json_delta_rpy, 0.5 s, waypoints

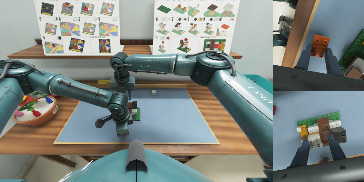R 465 63 148, 3 -1 -100, -2 -100 1, 41. L 318 62 62, 1 0 -100, 98 18 0, 31. Base. Head 0 42. Camera 113 0 511, 74 0 -67, 0 -100 0

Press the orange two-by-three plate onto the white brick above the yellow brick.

{"right": {"position": {"x": 67.6, "y": -76.4, "z": -25.0}, "rotation": {"roll": 0.0, "pitch": -7.6, "yaw": 0.4}}, "left": {"position": {"x": 63.2, "y": 5.9, "z": 70.2}, "rotation": {"roll": -0.1, "pitch": -0.1, "yaw": -5.4}, "grip": 0.01}, "head": {"pan": 0.1, "tilt": 0.0}}
